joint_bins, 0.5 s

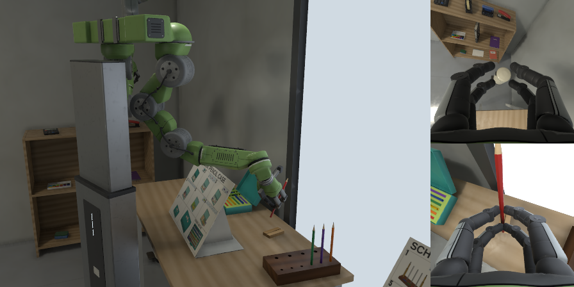R joints 57 -41 68 60 62 -89 53, 392 -421 905, 60 12 -79, 3 -99 -12, 2, tips 18 -9 146, 18 9 146, -18 7 146, -18 -4 146. L joints 54 -1 72 83 128 136 -121, 379 621 1322, 42 61 -67, 90 -35 25, 25, tips 18 21 147, 18 -20 147, -18 -20 147, -18 20 147. Torso joints 833. Base. Camera -743 -1280 1489, 66 71 -24, 73 -68 0

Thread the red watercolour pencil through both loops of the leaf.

73 158 132 91 117 91 164 0 128 128 128 128 128 128 128 128 128 128 128 128 128 128 128 128 128 128 128 51 128 128 128 128 128 128 128 128 128 128 128 128 128 128 128 128
